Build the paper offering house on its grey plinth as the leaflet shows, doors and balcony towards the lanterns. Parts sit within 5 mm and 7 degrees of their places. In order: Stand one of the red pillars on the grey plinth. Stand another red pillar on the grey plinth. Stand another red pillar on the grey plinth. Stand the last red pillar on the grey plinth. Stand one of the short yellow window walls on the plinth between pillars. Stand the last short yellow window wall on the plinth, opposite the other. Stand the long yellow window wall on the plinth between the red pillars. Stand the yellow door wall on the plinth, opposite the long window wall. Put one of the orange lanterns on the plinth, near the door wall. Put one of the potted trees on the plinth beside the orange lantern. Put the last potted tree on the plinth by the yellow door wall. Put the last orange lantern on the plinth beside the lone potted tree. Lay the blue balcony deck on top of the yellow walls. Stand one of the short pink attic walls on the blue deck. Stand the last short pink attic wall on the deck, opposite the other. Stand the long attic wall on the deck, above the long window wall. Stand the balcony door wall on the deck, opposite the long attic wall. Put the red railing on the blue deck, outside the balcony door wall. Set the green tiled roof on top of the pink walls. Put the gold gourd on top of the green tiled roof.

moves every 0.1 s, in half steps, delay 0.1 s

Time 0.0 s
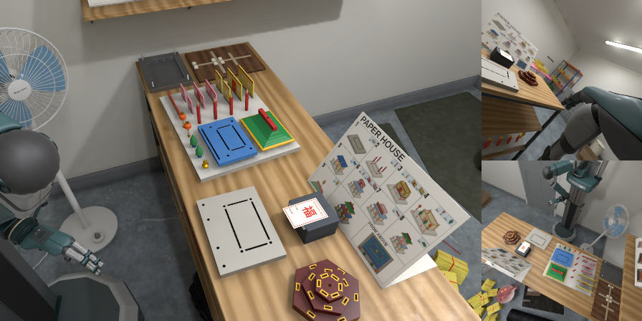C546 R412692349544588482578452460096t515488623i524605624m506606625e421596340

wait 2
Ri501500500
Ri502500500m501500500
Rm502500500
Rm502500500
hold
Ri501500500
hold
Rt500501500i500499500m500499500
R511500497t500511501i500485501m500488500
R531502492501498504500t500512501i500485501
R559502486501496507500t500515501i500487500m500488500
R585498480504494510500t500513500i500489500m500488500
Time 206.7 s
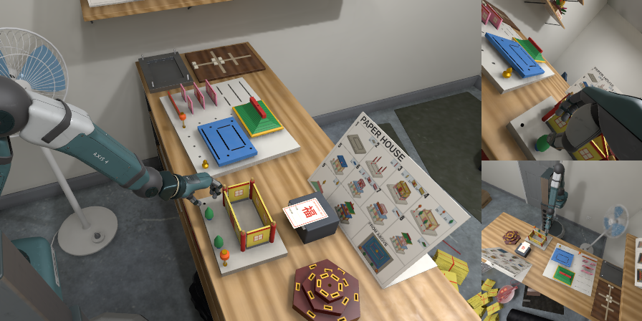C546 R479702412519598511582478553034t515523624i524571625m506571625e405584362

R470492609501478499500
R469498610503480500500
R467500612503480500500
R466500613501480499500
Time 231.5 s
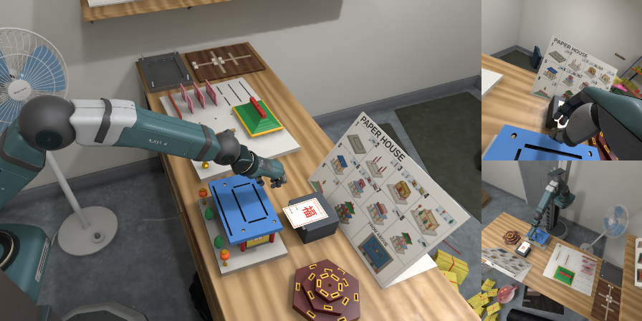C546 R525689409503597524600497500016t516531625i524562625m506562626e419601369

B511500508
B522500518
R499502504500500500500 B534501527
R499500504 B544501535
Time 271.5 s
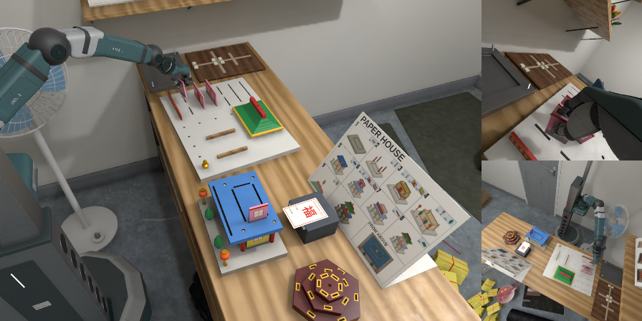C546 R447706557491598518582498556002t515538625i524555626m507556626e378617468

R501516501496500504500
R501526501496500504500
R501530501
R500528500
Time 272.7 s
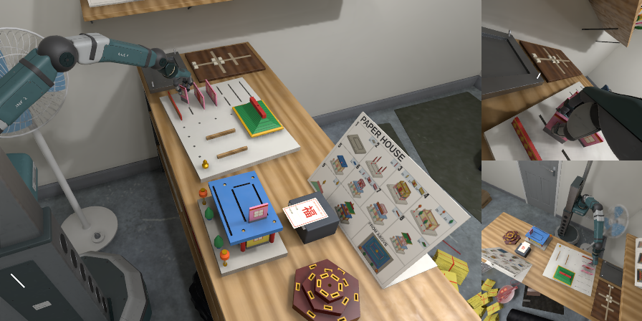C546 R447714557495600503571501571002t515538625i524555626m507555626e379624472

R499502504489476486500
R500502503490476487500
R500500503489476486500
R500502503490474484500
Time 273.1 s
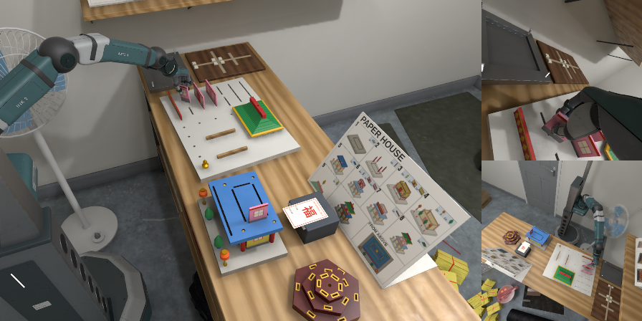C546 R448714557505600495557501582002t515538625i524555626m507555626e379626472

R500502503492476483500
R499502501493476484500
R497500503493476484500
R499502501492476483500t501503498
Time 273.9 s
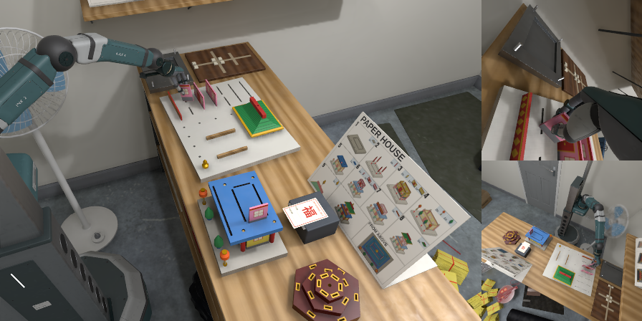C546 R448715558533594490524501597002t515538624i524555626m507555626e377624473

R496504501496478479500
R497502503497480477500
R499504501497480477500
R497506500499480476500
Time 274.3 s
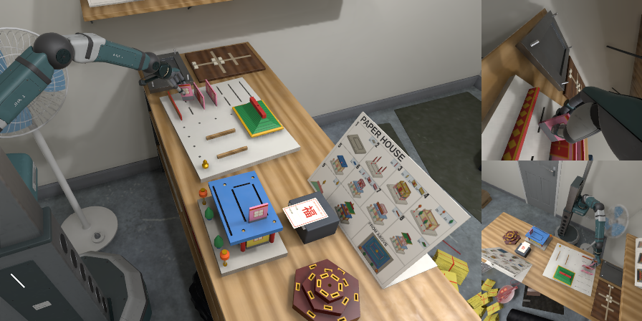C546 R449715559549587495508501600002t515538624i524555626m507555626e376622473

R497506500500482477500
R499504501500486480500
R500502500500490486500
R500502500500494492500
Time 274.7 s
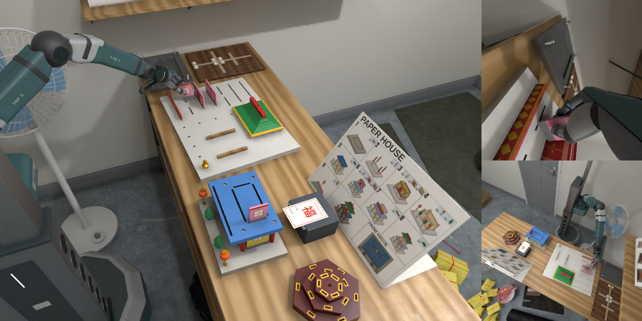C546 R449715559563578501496501600002t515538624i524555626m507555626e375621473

hold
R500492500
R501482499
R501476499
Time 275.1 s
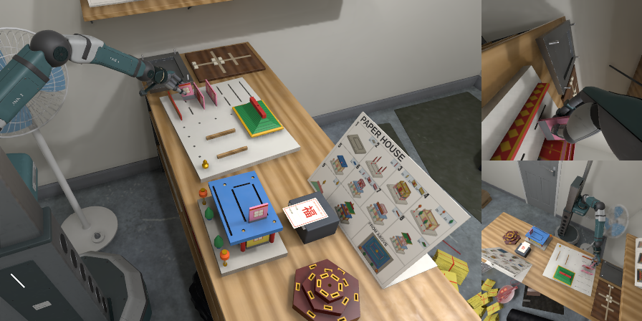C546 R449714559564576502495501600002t515538624i524555626m507555626e375620472

R500478500
R500486500
R500494500
hold
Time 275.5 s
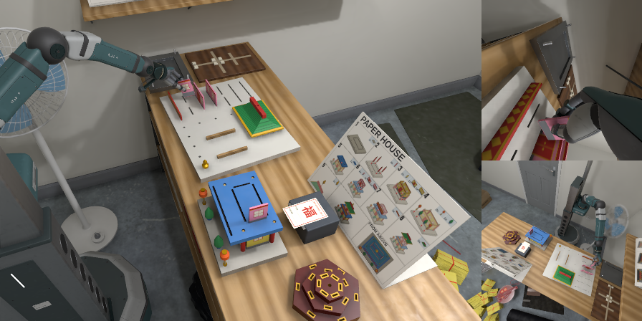C546 R449711559564576502495501600002t515538624i524555626m507555626e375618472

hold
R497502500503504503500
R494506497508508506500
R492510497513510507500
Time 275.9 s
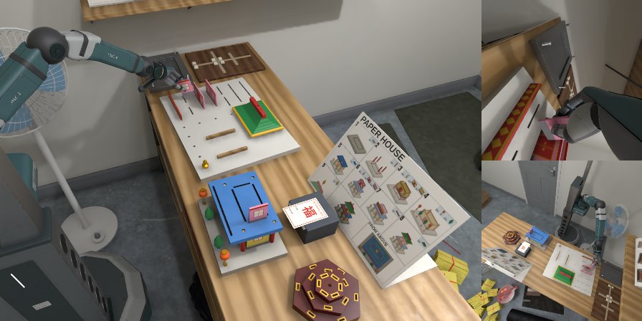C546 R448711559563578503497498600002t515538624i524555626m507555626e374618472

R490514496514512509500
R493518499510508507500
R496518499
R499514499501498496500
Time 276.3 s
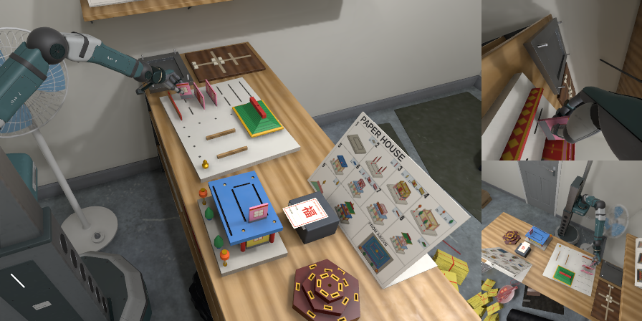C546 R447715558560580505503492600002t515538624i524555626m507555626e375619472

R501506499500494492500
R501504499500492486500
R501506499500488480500
R501508499500488477500
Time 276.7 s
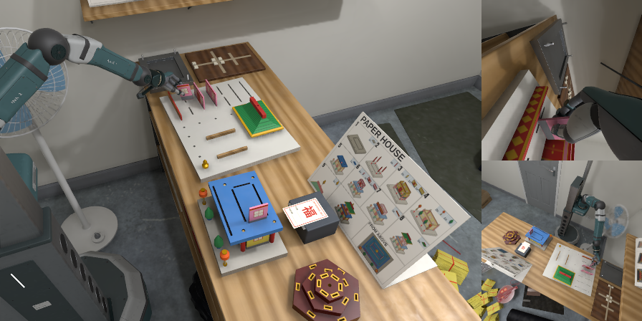C546 R447716558567574508497491600002t515538624i524555626m507555626e375619472

R503506500499488476500
R503508500499488476500
R501508501500490477500
R500506500500492483500
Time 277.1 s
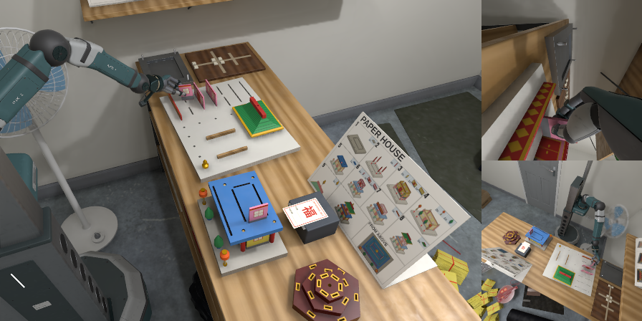C546 R448716559578561514487493599002t515538624i524555626m507555626e375621473

R501504499500494486500
R501504499
R501502501
R500492500
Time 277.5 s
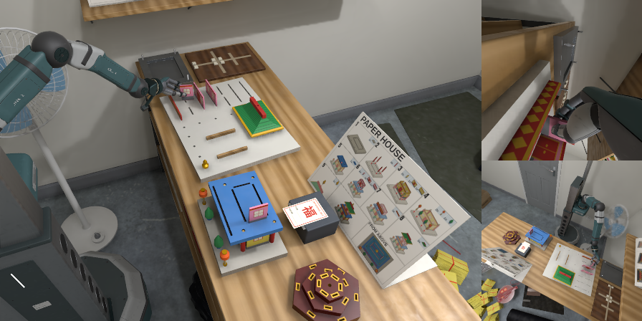C546 R448717559581556516484494599002t515538624i524555626m507555626e375622474

R500482500
R500476500
R500476500
R500484500
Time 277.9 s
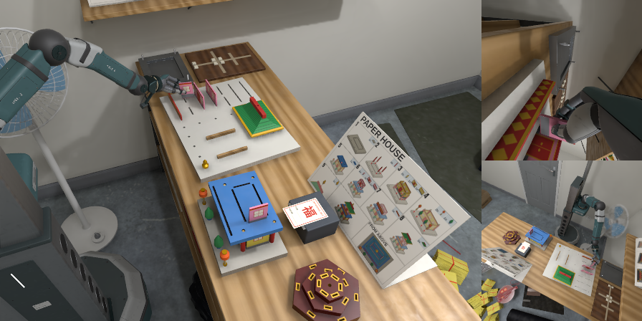C546 R448713559581556516484494599002t515538624i524555626m507555626e374619472

hold
hold
hold
R501482501
R504460504
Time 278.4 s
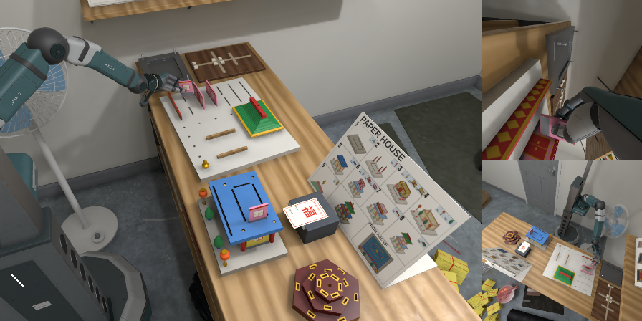C546 R448712559581556516484494599002t515538624i524555626m507555626e374618472

R508432514500500503500
R515416524500502506500
R521410535499502507500
R525414540499502507500
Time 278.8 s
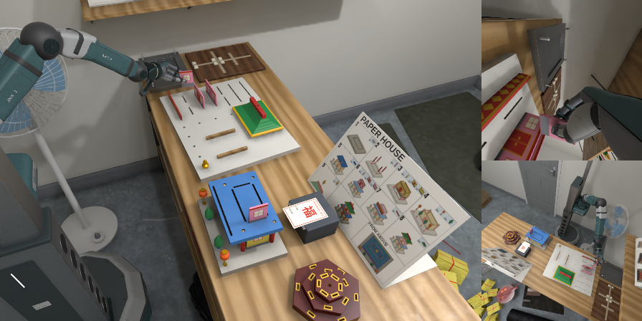C546 R451697563580558515485494599002t515538624i524555626m507555626e372612469

R521432535500502506500
R515454524
R507476513500500503500
hold
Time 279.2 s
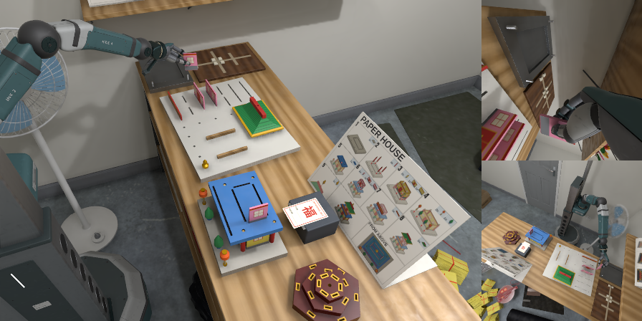C546 R455684569578561514487494599002t515538624i524555626m507555626e372613470

hold
hold
hold
hold
B499500501
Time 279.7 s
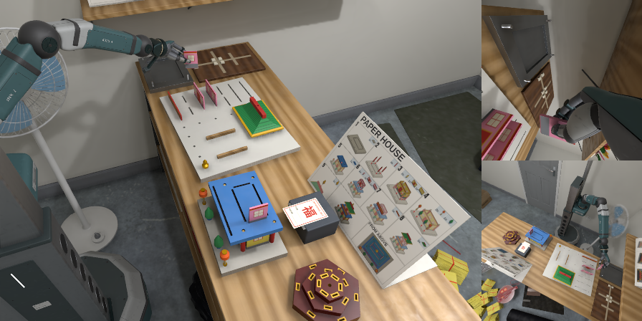C546 R455684569577562514487494599002t515538624i524555626m507555626e372613470

B495500501
R500500500 B489500502
B483500503
B477500505
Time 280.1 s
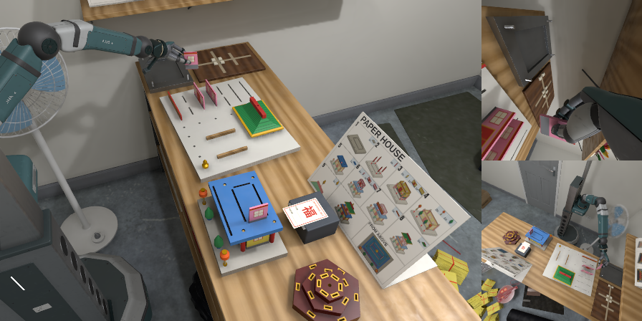C546 R455684566577562514486494599002t515538624i524555626m507555626e373613466

B471500506
B466500507
B460500508
B455500509
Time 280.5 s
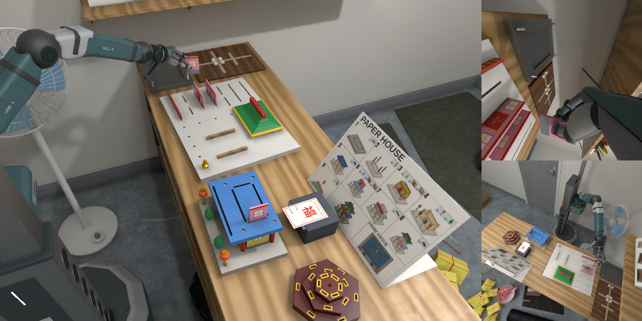C546 R457684555577562516484494599002t515538624i524555626m507555626e377613453

B451500509
B447499510
B442499511
B438499511
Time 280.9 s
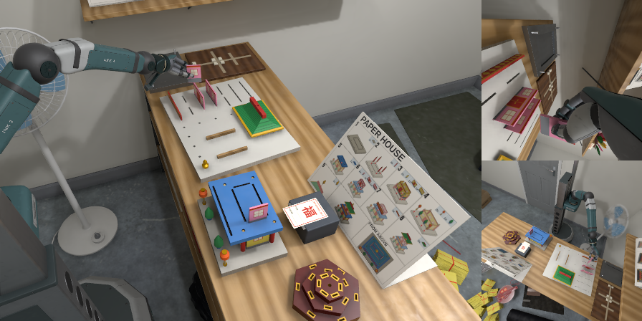C546 R461684538577562518481494598002t515538624i524555626m507555626e384613434

B435499511
B433499512
B431499512
B428499512
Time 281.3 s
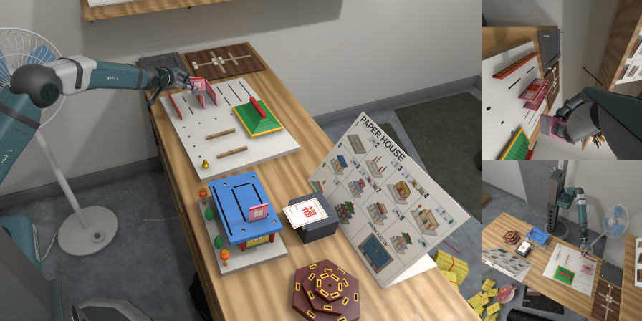C546 R466684516576562521478494597002t515538624i524555626m507555626e393613409

B426499513
B425499513
B425499513
B425499513
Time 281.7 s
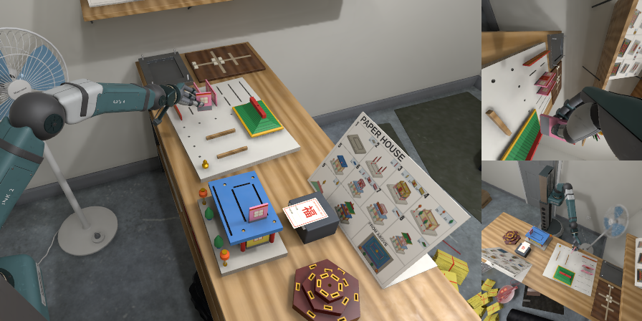C546 R474684491575562524474494596002t515538624i524555626m507555626e405613382

B426499514
B427499514
B427499513
R500500500500500500500 B429499512
